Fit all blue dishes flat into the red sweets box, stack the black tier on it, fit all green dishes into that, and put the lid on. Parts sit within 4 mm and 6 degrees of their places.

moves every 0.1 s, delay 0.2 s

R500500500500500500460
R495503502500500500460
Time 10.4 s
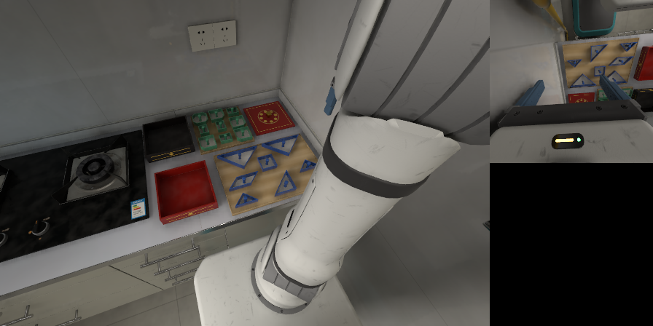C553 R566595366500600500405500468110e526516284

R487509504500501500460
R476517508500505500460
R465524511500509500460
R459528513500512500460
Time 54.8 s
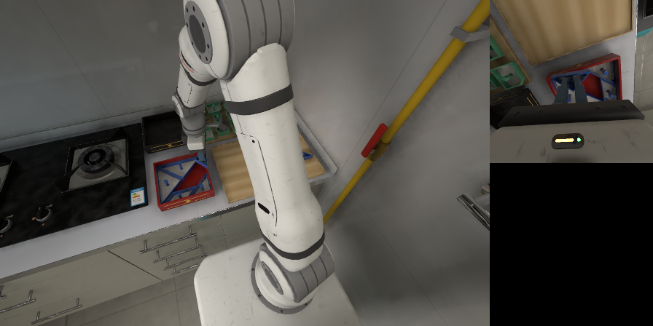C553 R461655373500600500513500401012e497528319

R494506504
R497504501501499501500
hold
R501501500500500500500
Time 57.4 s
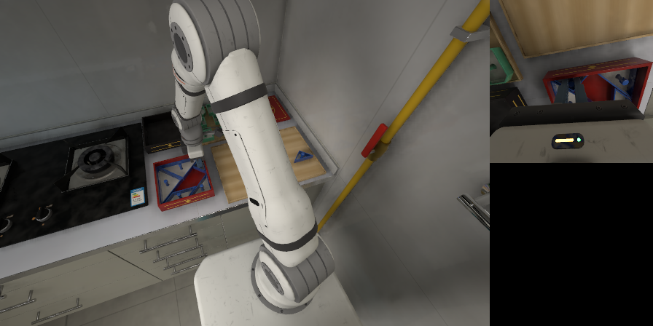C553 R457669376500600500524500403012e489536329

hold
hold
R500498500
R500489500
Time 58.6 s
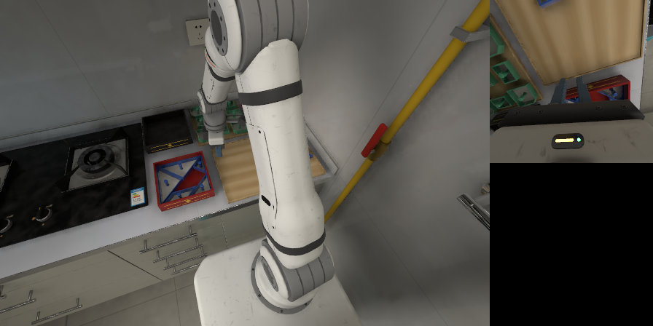C553 R479658381499600500507500400021e502529325

R553498513500513500500
R551497512500512500500
R546497511500510499500
R534498509500506499500
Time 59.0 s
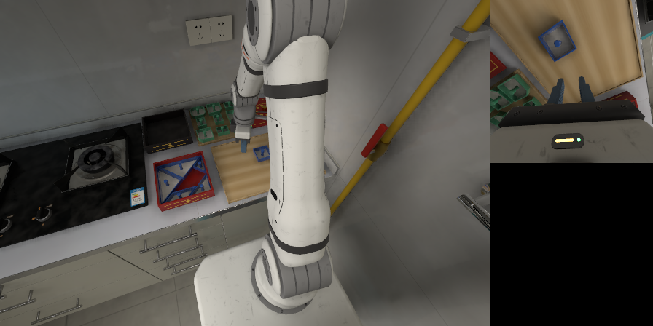C553 R499658386499600500490500400029e512528326

R522500506
R510501503
R503502501
R500502500
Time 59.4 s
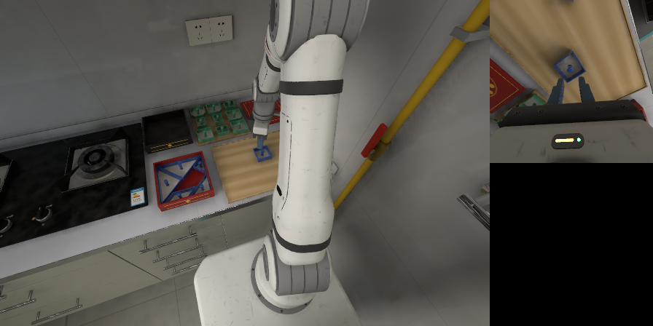C553 R514657390499600500481499402029e519528328

R500502500
hold
hold
hold
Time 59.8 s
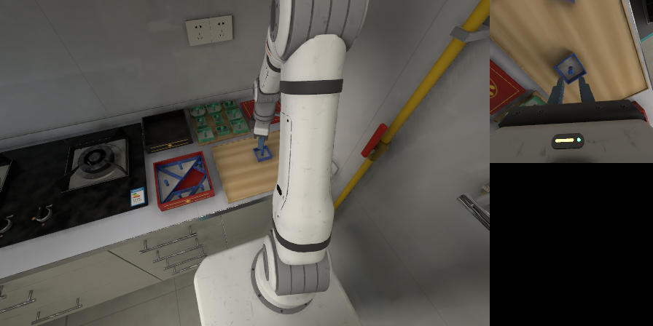C553 R515658390500600500481500402029e519529328

R502506499
R505514499
R505520500500501500500
R504522500
R502518500
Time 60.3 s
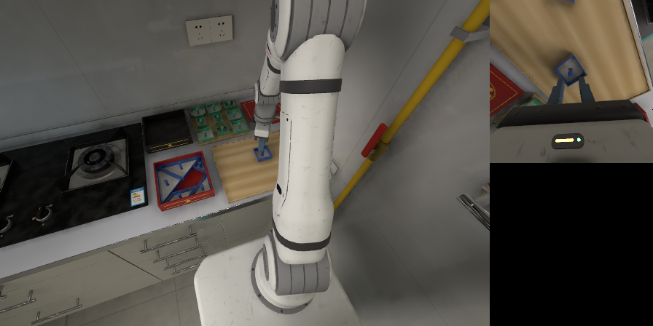C553 R516661390500600500481500402029e520530330

R501511500
hold
hold
R500499500500500500479
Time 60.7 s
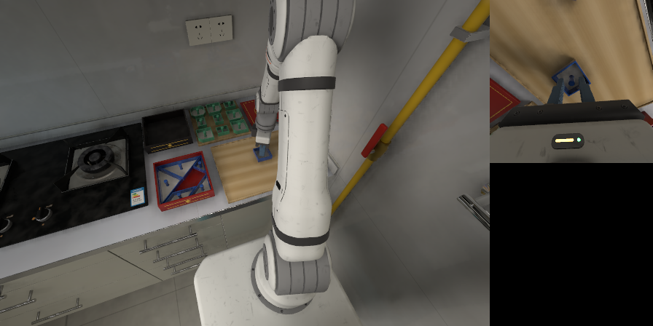C553 R517668390500600500480500402029e520533335

hold
R500500500
hold
hold
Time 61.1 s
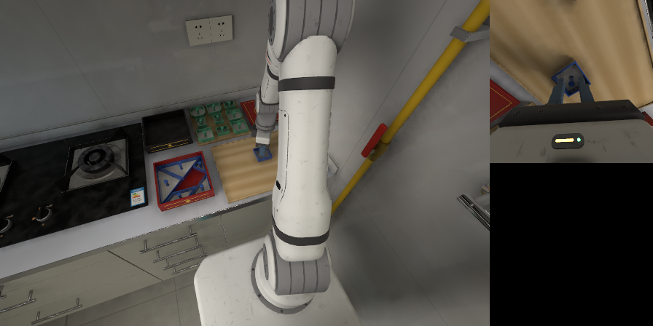C553 R517668390500600500480500402022e520533336

hold
R500498500
R499489500500500500495
R497478498
R484471492501504500500
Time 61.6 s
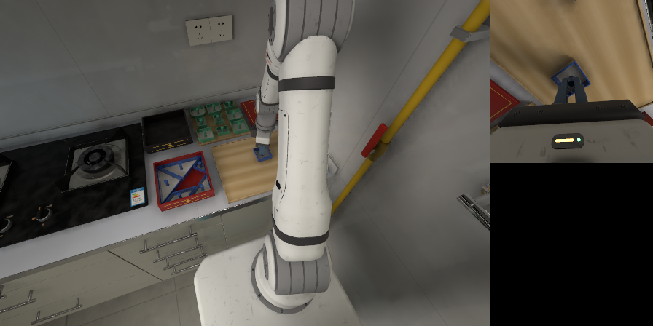C553 R517668390500600500480500402012e520533335

R469470486500509500500
R457480482500514500500
R453491480500517500500
R451498479499519500500
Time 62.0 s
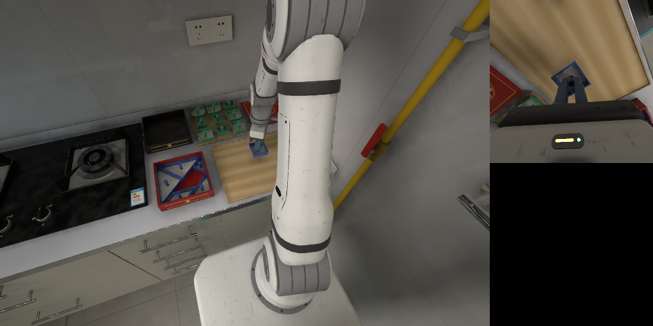C553 R510657387500600500474500404012e517528326

R451499479499520501500
R451500479500520501500
R451500479500519501500
R450500479500519501500
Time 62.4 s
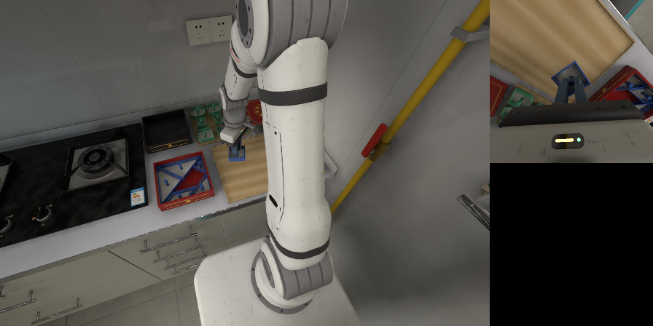C553 R489655379501600500449500414012e509526320

R450501479500519501500
R452501480500518501500
R456502482499516501500
R467504487499510500500
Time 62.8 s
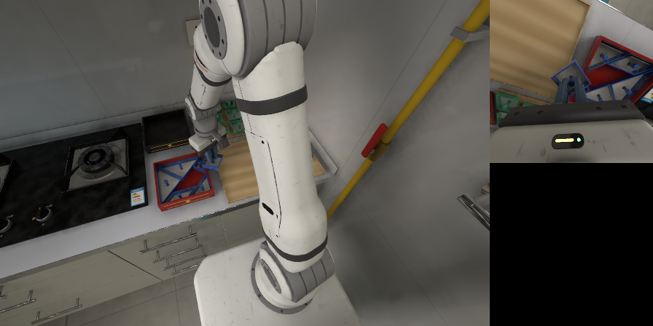C553 R468655370501600501427501432012e500526316

R480506491500505500500
R491505496
R498504499
hold
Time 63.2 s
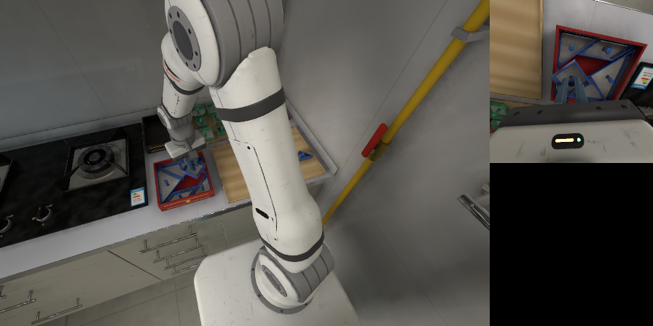C553 R455656364501600500417501444012e493528315

R500501500
R500500500
hold
hold
R500502500
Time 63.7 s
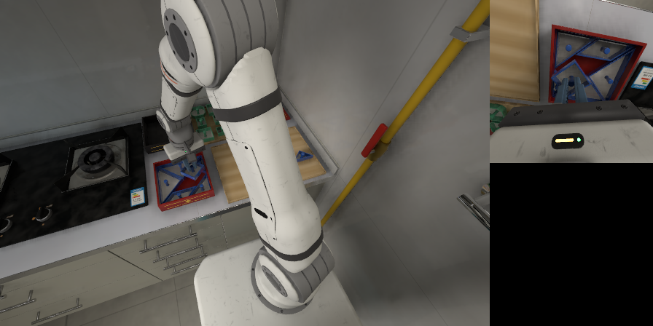C553 R453658363500600500417501445012e492528316

R501504499
R501507500
R501509500
R500511500
R500511500
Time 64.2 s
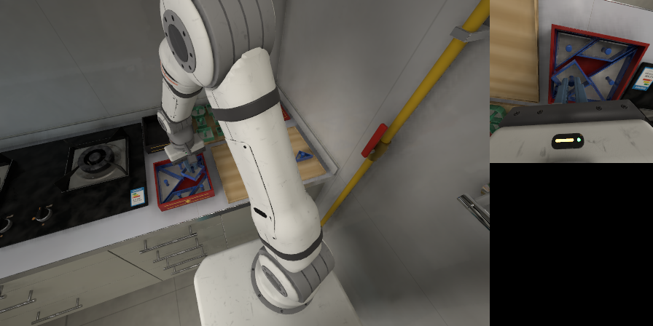C553 R454660363500600501417501445012e492529317

R500511500
R500511500
R500510500
R501509501
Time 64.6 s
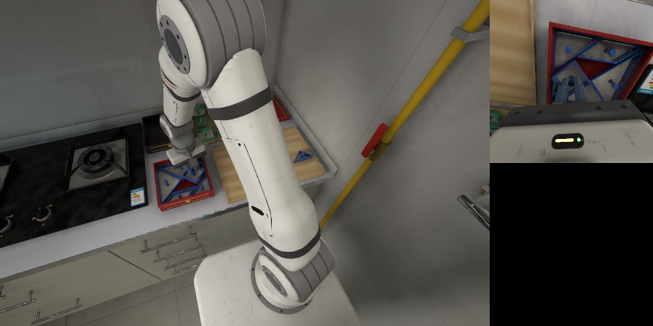C553 R454665363500600500417501445012e489531319

R501507501
R500505500
hold
hold
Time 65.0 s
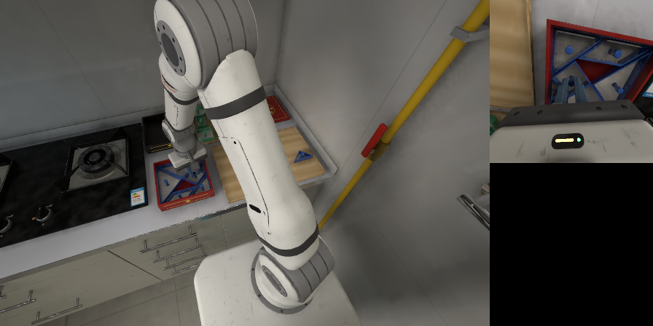C553 R454669364500600500417501445012e487533322

R500501500499500500510
R500501500499500500509
hold
hold
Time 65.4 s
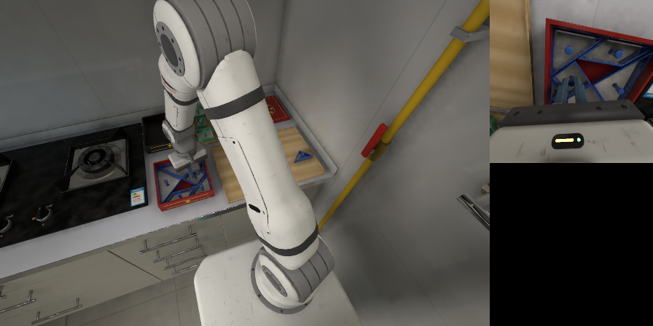C553 R454669364500600500417501445012e487533322

R500498500
R500490500
R504481500
R520477504500501500500
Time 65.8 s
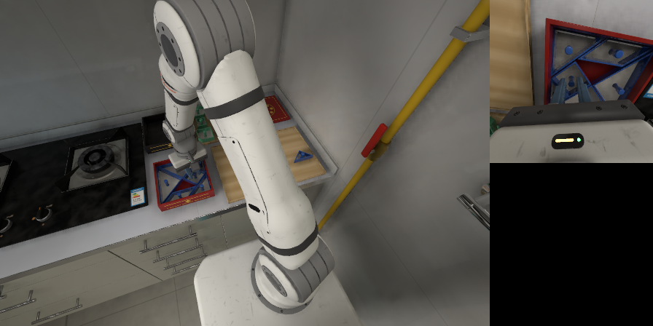C553 R454669364500600500417500445021e487533322

R537480509500502500500
R547488512500503500500
R550495512500504500508
R552498512500504500500
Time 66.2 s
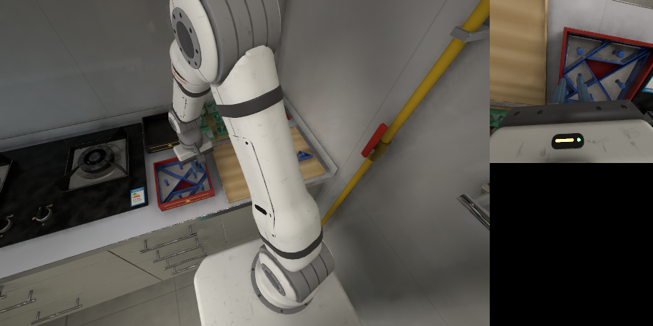C553 R462661366500600500416500446021e495528318

R553498512500504500500
R553499513500504499500
R552499513500504499500
R552499513501504499500
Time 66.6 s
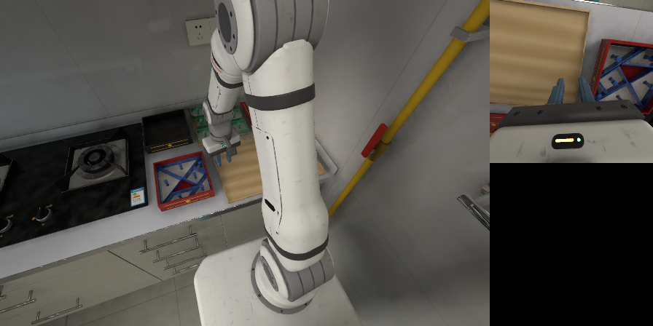C553 R481659370499600500413499450028e506526319

R553499513501505499500
R553499513500505499500
R552499513500504499500
R552499513500504499500
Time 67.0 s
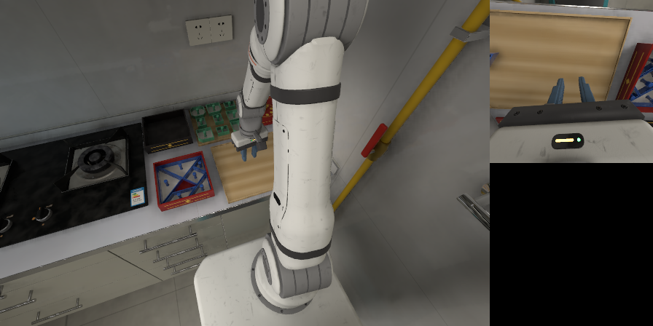C553 R506659376499600500410499457029e516525321

R553499513500504499500
R553499513500504499500
R552499513500504499500
R549499513500504499500
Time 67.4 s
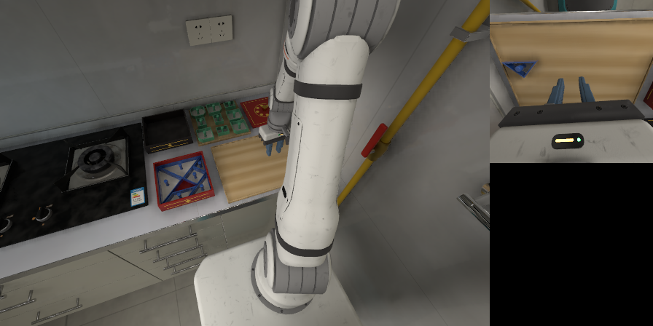C553 R525658381499600500408499462029e525526323

R545499512
R534499509
R521499505500501500500
R509501502
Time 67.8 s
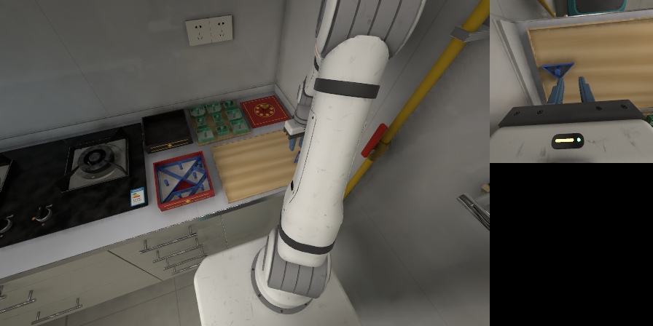C553 R549658387500600500406500467029e534528327

R503503501
hold
R500501500
hold
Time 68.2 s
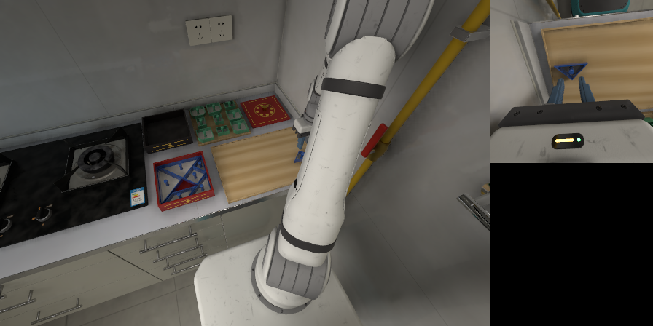C553 R555658388499600500405499468029e537530328

hold
hold
R500506497
R501513495
R501519495
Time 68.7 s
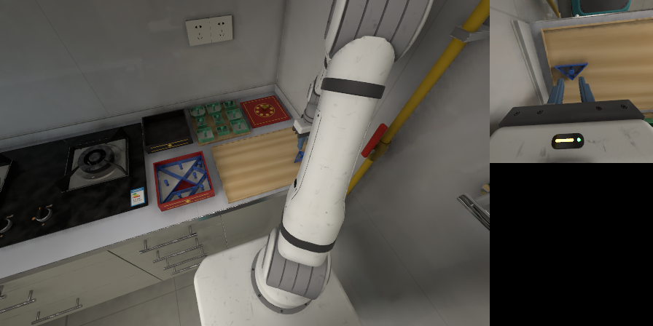C553 R555659388500600500405499468029e537530328

R501521497
R501517498
R501510499
hold
